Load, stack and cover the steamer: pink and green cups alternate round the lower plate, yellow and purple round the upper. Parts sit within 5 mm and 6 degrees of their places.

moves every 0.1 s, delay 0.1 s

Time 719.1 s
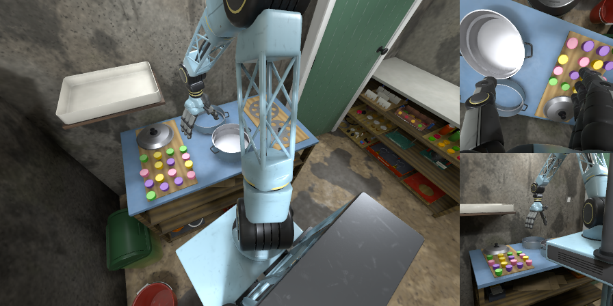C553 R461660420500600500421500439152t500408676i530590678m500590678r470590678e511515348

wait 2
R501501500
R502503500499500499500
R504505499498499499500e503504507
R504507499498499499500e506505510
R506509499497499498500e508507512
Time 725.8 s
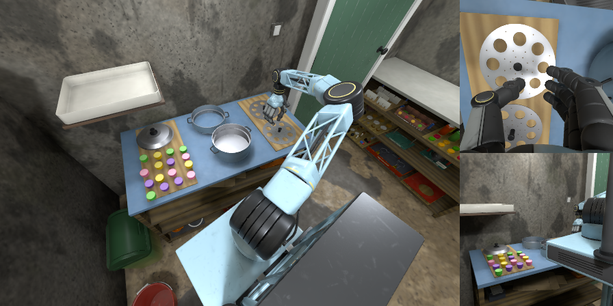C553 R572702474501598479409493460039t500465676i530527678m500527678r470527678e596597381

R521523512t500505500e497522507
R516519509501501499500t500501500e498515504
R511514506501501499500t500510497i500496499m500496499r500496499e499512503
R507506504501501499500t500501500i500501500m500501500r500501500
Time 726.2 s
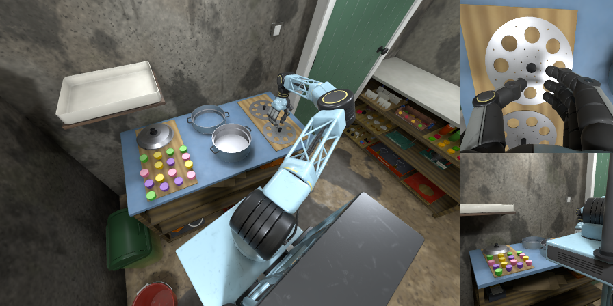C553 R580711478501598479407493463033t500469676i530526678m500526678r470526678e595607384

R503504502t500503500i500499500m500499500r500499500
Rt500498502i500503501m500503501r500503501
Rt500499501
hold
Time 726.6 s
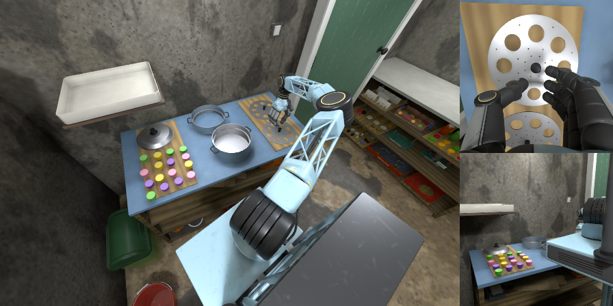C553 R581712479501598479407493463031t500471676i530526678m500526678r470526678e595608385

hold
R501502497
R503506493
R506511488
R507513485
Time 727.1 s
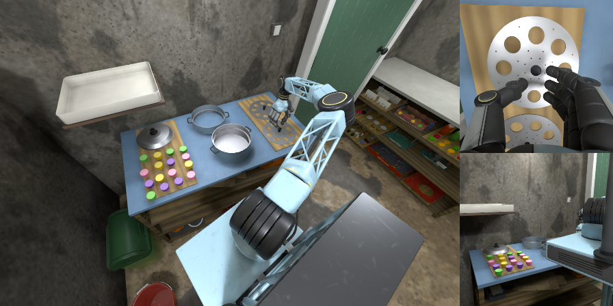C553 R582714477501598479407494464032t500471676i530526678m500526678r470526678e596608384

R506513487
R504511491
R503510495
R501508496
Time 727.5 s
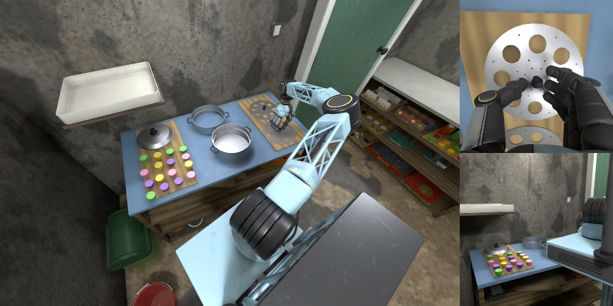C553 R584719473501598480407493463032t500471676i530526678m500526678r470526678e600609381

R500505498
hold
hold
Rt500503500i500496500m500496500r500496500
Rt500507500i500492500m500492500r500492500
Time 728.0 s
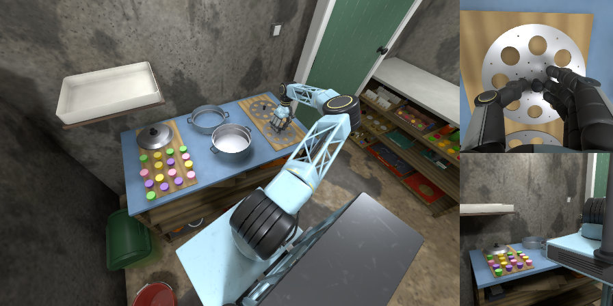C553 R584721472501598479407493463032t500471676i530526678m500526678r470526678e600610380

Rt500510500i500489500m500489500r500489500
Ri500493500m500493500r500493500
Rt500503499i500498499m500498499r500498499
Rt500505498i500500499m500497498r500500499
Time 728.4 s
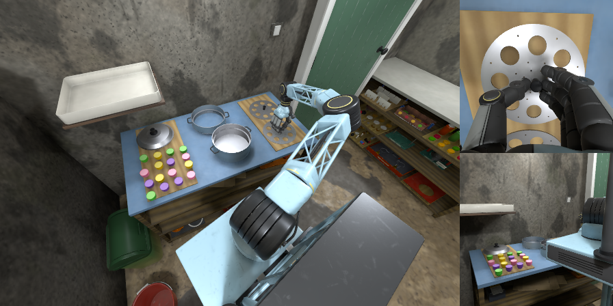C553 R584720472501598480407493463018t500478676i530517678m500519679r470518678e600609380

Rt500506497i500499499m500496498r500499499
Ri500499499m500495498
R500496500t500507498i500497499m500493498r500497500
R500490499e502497498
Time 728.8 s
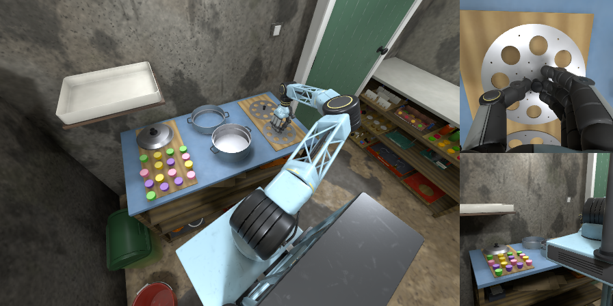C553 R584721472501598480407493463017t500479675i530516677m500520678r470518677e600610380

R495479498r500498500e502488496
R487469495500499500500m500493498r500498499e502481495
R478460491500498500500i500499500
R471457488499497500500m500492498
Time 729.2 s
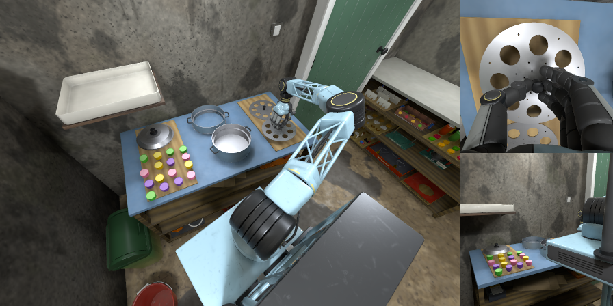C553 R581711471501598480408494462015t500481675i530514677m500520678r470515677e601605379

R464457487499496500500i500499500e496467494
R458461485499495500500e495471495
R454469483499495501500e494475496
R450478481499494501500e492479499
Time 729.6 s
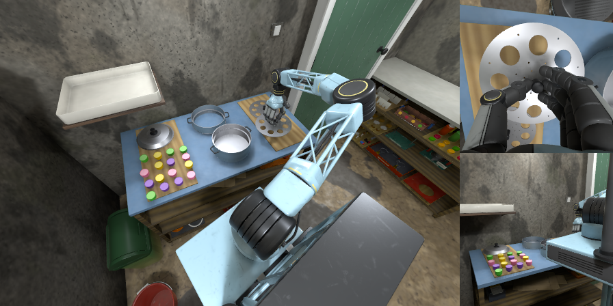C553 R566695465503598480410494457015t500481675i530514677m500519679r470514677e600592376

R446488480499494501500e490485503
R445497480499494500500e488490506
R445501480500494500500e486493509
R445503480500493501500e485494510
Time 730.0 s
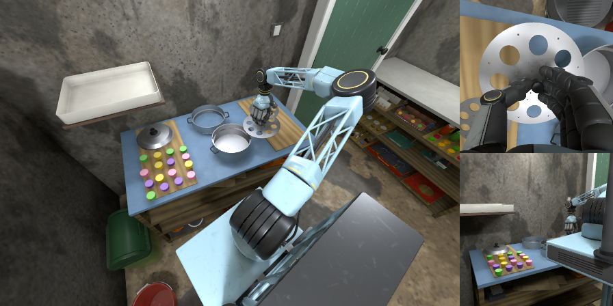C553 R545691457505598480414494449015t500481675i530513677m500519679r470514677e596584377

R445502479499493501500e484496511
R446503479499494501500e482497513
R448502481500495500500e481498513
R455502484500495500500
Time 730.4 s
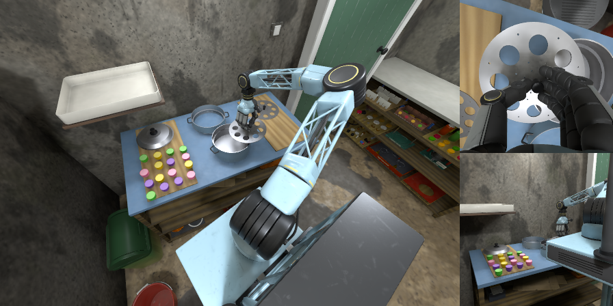C553 R522692449506598480419494442015t500481675i530513677m500519679r470514677e589582381

R467501488500496501500
R479500492
R489500495499499501500
R494500498499499500500
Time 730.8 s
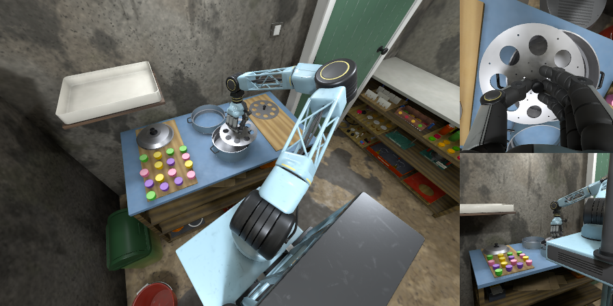C553 R509692445507598481422494438015t500481675i530513677m500519679r470514677e583581385

R497500499
hold
hold
Rm500491497r500499500
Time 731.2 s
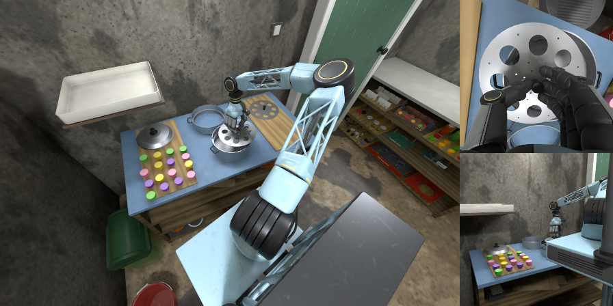C553 R508692444507598480422493437015t500481675i530513677m500519679r470514677e582581386

hold
R498499498500500501500
R494499495500499502500
R489500491500499504500e506504498
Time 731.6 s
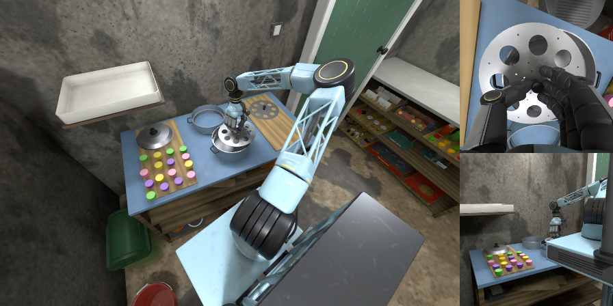C553 R508692444507598480422493437015t500481675i530513677m500519679r470513676e582581385

R484500488500499505500e507505498
R484501487500499504500e505504499
R487502489
R492505493500500501500
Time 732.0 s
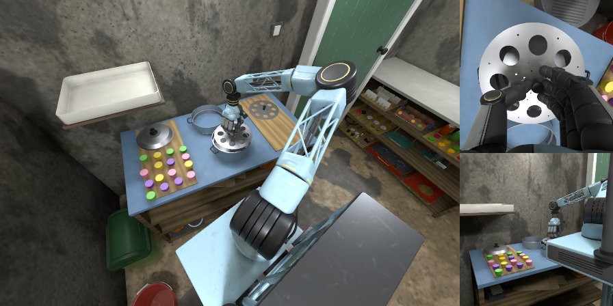C553 R502693439502598481424489436015t500481675i530513677m500519679r470513676e584582385

R496508497
R499509499
R500510500
R500510500
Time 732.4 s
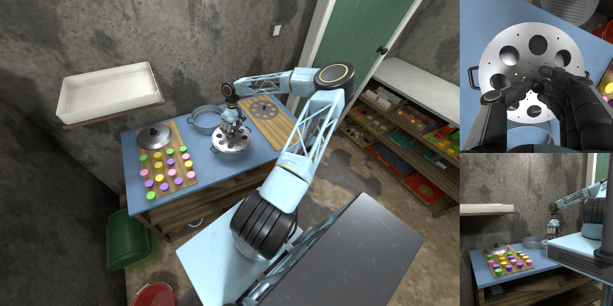C553 R500696438501598480424488436015t500481675i530513677m500519679r470513676e584584386

R500509500
R500507501
R500504500
R500502500
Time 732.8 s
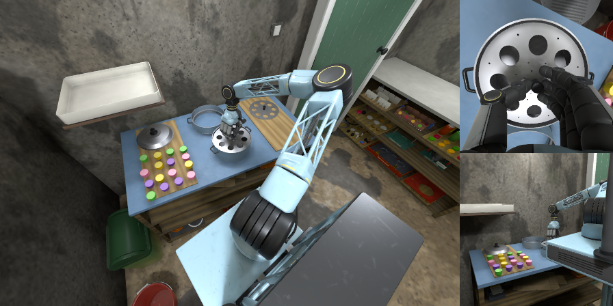C553 R500700438501598480424488436015t500481675i530513677m500519679r470513676e583586387

hold
hold
hold
R499503500e502505500
R499507500501500501500
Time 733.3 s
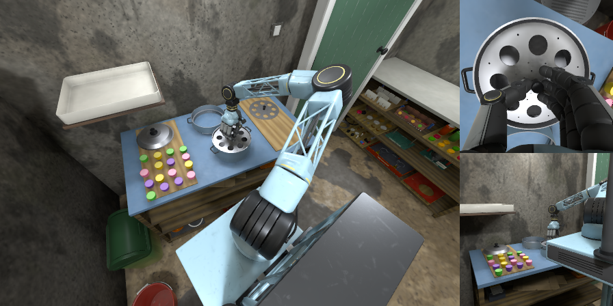C553 R500701438501598481424488436015t500481675i530513677m500519679r470513676e583586387

R499510500
R500510499t500503499m500493497
R499509500t500501500m500498499
R499506500t500499500m500501500
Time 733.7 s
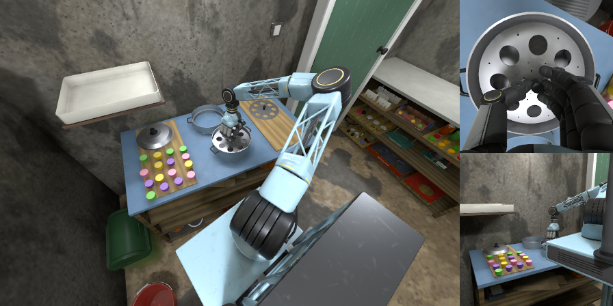C553 R500704438500598481424488436015t500481675i530513677m500519679r470513676e584588387

R500502500i500501500r500501500
Rt500499500i500502500m500501500r500502500
Rt500499500m500501500
R500498500t500496500i500504500m500503500r500504500
Rt500492500i500509501m500507499r500509501
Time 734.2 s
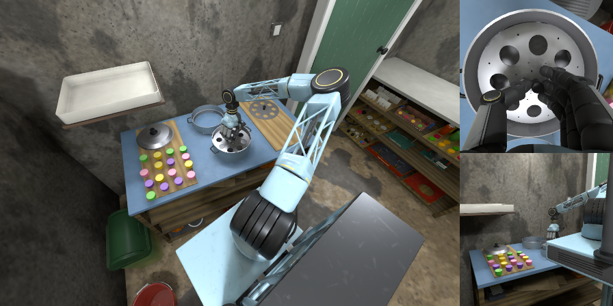C553 R500705438500598481424488436018t500480675i530515677m500521679r470515676e584589388

R500498500t500489500i500513501m500510499r500513501
Rt500489500i500513501m500509499r500513501
R500498500m500505500
Rt500496500
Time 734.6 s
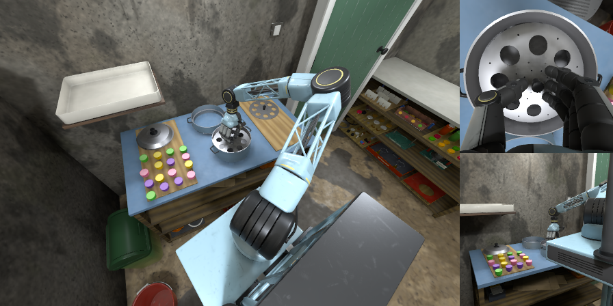C553 R500705438500598481424488436036t500470676i530526678m500530678r470526677e584588388

R500498500i500502500r500502500
R500494500
R500487500i500501500e502494497
R496476498e500488496
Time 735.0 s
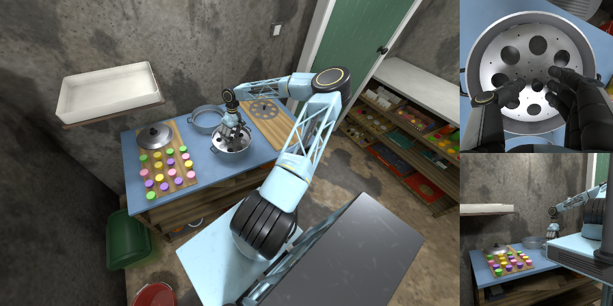C553 R500704438500598481424488436042t500467676i530531678m500532678r470531678e584588387

R491469496501500499500e496482496
R485467493e491479497
R482470491r500501500e490481498
R486478493500500499500e491486499
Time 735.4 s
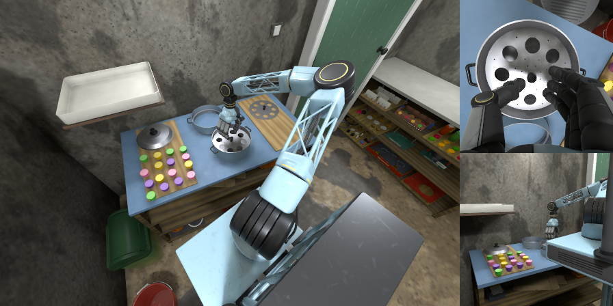C553 R497693437501598483424489436042t500467676i530531678m500532678r470531678e583581386

R491486496
R496493498
hold
R500499499
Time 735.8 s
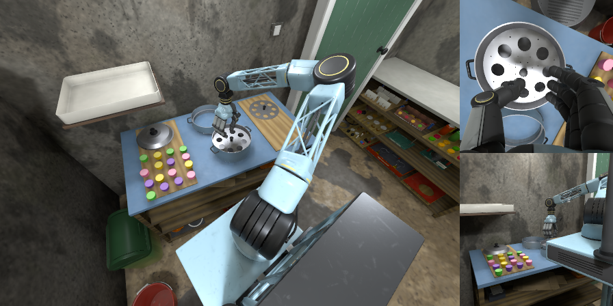C553 R493686435502598483424490436042t500467676i530531678m500532678r470532678e580577385

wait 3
Rt500497502i500505502m500503501r500505502
Rt500483505i500523504m500517504r500523504
Rt500461505i500557500m500538504r500556500
Rt500449500i500572489m500550500r500572489
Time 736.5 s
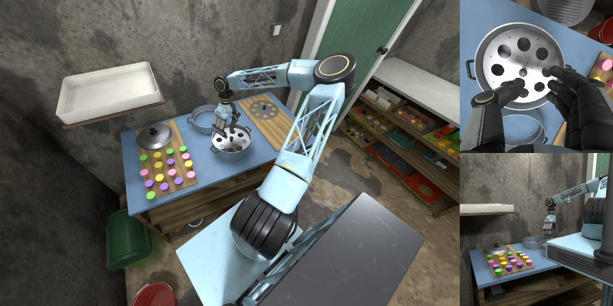C553 R493686434502598483424490436050t500463677i530538680m500536680r470538680e580577385

Rt500458497i500564480m500543496r500564480
Ri500541478r500541478
Rt500486496i500521485r500520485
Rt500491497i500511491r500511491
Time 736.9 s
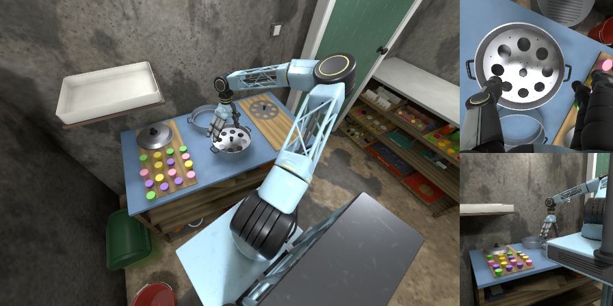C553 R493686434502598482424490436149t500415679i530614666m500587679r470614666e580577385

Rt500495498
R497500499500501500500t500501499m500497500
R492500496500503500500t500507500m500493500
R481502490500506500500t500509500m500490500
